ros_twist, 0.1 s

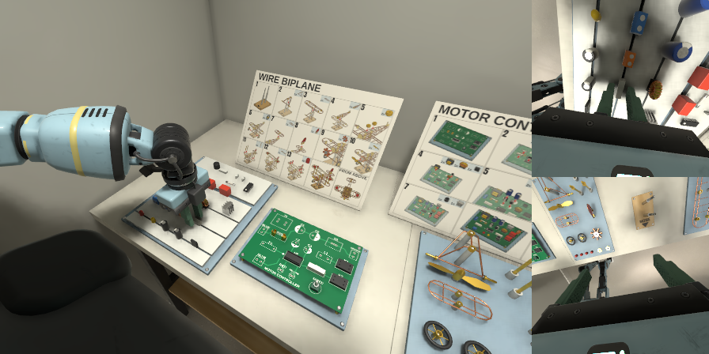R 413 -384 324, 0 0 -100, 0 -100 0, 110. L 408 396 21, 0 0 -100, 100 2 0, 22. Base. Head 31 41. Camera 173 44 490, 64 39 -66, 52 -85 0

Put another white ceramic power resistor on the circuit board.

right_twist: {linear: {x: 0.000, y: 0.000, z: 0.000}, angular: {x: 0.00, y: 0.00, z: 0.00}}
right_gripper: {position: 0.110}
left_twist: {linear: {x: 0.000, y: -0.001, z: -0.016}, angular: {x: 0.00, y: 0.00, z: 0.00}}
left_gripper: {position: 0.022}
cmd_vel: {linear: {x: 0.000, y: 0.000}, angular: {z: 0.00}}
head: {pan: 0.00, tilt: 0.00}
